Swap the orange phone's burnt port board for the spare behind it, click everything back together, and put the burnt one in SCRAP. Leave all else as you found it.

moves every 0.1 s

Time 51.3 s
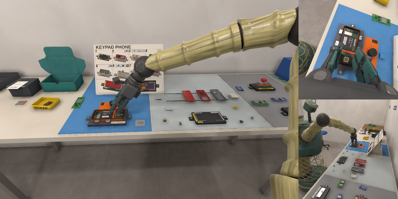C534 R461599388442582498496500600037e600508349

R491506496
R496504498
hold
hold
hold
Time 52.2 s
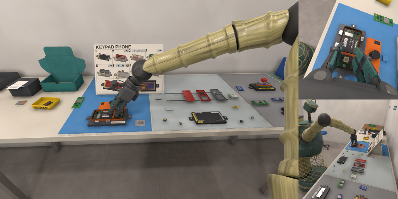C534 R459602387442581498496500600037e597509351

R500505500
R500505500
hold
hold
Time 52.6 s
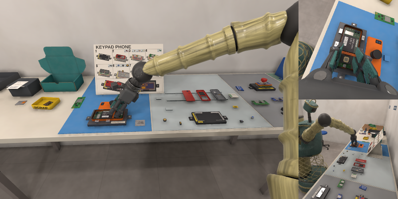C534 R459604387442581498496500600037e597509351

hold
R500500499500500500510
R500500499500500500504
hold
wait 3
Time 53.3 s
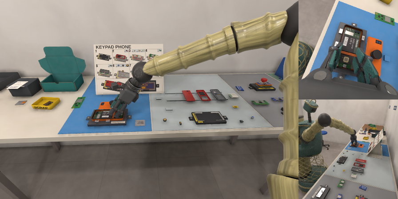C534 R459604387442581498496500600041e597509351

hold
hold
R501496500
R504487499
R514483495e518498490
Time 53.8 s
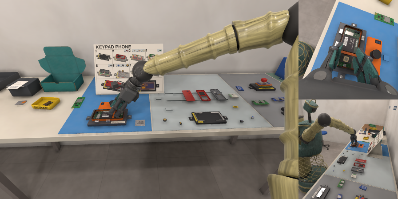C534 R460602387442581498496500600041e598508350

R529487489e533501484
R541495486e542505480
R546499485e546509477
R542503485e542511479
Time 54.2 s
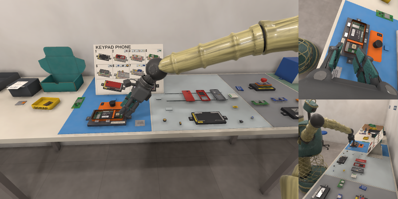C534 R476599382442581498496500600041e614510342

R534507488
R522510492
R511511495
R504509498
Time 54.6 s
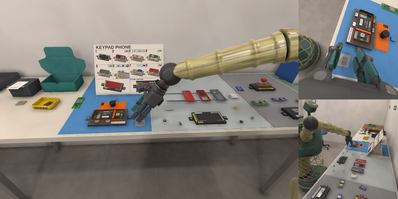C534 R486602378441581498496500600041e624514337

hold
hold
hold
R500504499500499500509
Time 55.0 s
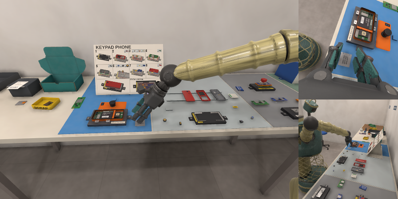C534 R487604378442581498496500600041e624514337

R500509499
R500510499
R500508499
R500507499e499504503
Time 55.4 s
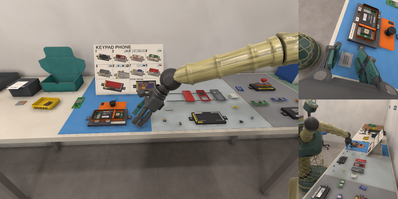C534 R487607377442581497495500600050e624515338

R500506500e499504503
R500505500e499502502
R499503500e499501501
hold
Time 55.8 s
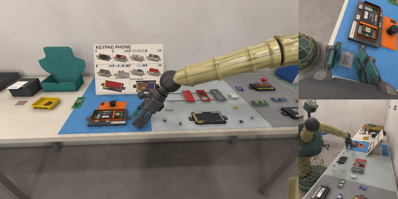C534 R487609378442581497495500600050e624516339

R500500500
hold
hold
R499500500500500500484
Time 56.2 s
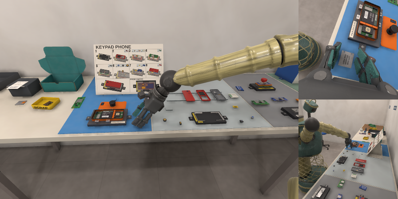C534 R487609378442581497495500600050e624516339

hold
hold
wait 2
R500500499500500500494
hold
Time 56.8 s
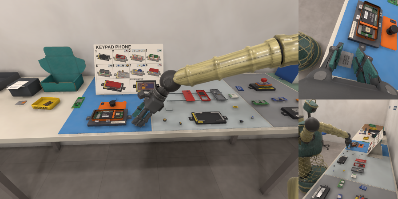C534 R487609377442581497495500600039e624516339

hold
hold
R498489501
R494477502
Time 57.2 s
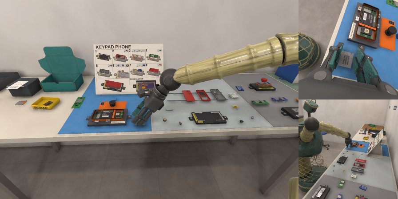C534 R487608377442581497495500600039e624515338

R482473506e487489503
R468476511e473487512
R458486515e461487519
R454494516e456491522
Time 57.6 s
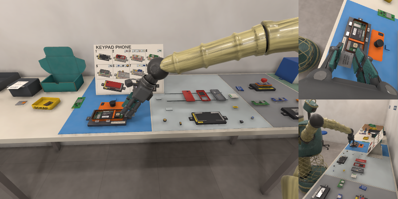C534 R473598383442582497495500600039e613510342

R460499514e461495519
R469502511e470498515
R481505507e481500510
R490506503e490501506
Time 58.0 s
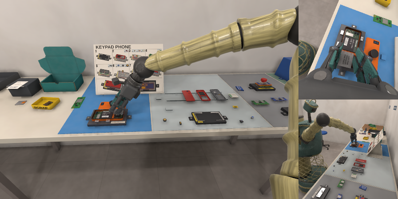C534 R461599387442582497495500600039e600508349

R496504501e496501503
Re499501501
hold
hold
R500502500
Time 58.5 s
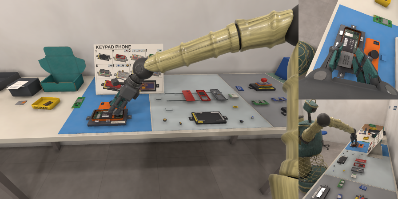C534 R460600387442581497495500600039e599509350

R500504500
R500505500
R500504500
R500504500
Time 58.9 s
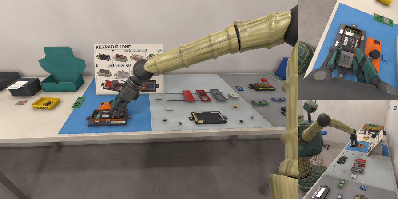C534 R460602387442581497495500600039e598509350

R500503500
hold
hold
R500501500500500500510
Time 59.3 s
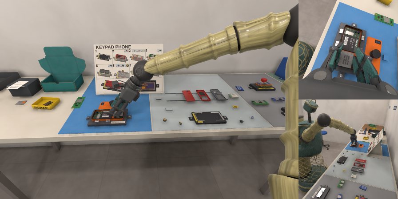C534 R460603387442581497495500600039e598509351

R500501500500500500506
hold
hold
hold
hold
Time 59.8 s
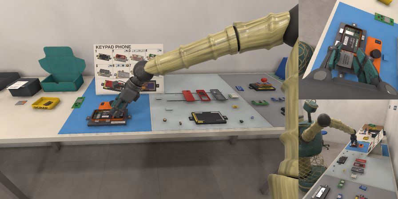C534 R460603387442581497495500600044e598509351

R500498500
R500496500
R499494500
R499494499
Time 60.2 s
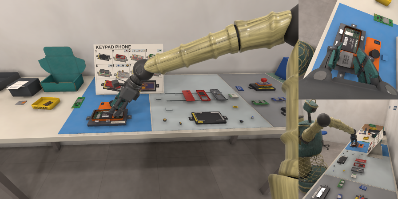C534 R460601387442581497495500600045e598509350

R499496499
hold
R500500500
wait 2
R498501500500501499460
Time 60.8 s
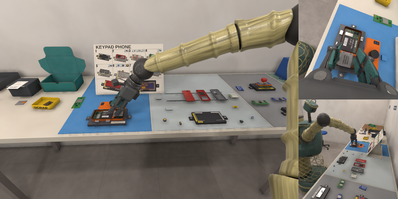C534 R460601387442581497495500600045e598508350

R496502500500501499460
R496503500500500500460
R499503500500500500478
R500503500
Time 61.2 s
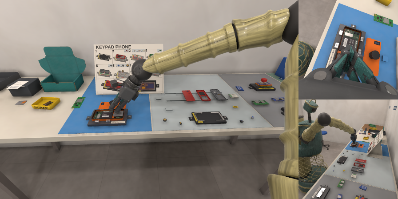C534 R459602387442582497496500600000e596508350

R499503499e502504502
R499505499e501505503
R499507500
R499510500
